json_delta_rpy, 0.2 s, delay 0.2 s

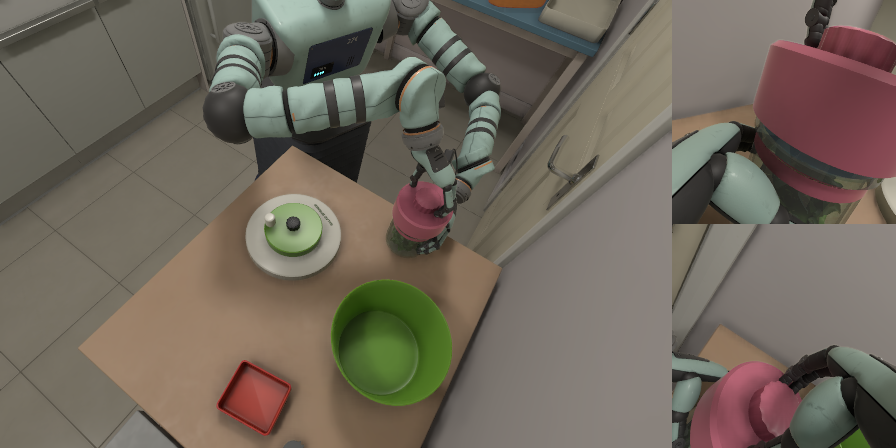R 612 -110 171, -1 -1 -100, 100 6 -1, 60, tips 13 3 104, 17 76 105, 4 76 105. L 615 -106 50, -29 -86 -42, -95 32 0, 81, tips 14 9 103, 17 -91 102, 3 -90 106. Base. Camera 811 -493 687, -39 33 -86, 54 84 8

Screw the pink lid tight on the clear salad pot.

{"right": {"position": {"x": 0.4, "y": 0.0, "z": 0.1}, "rotation": {"roll": 0.1, "pitch": 0.1, "yaw": 21.9}}, "left": {"grip": 0.89}}
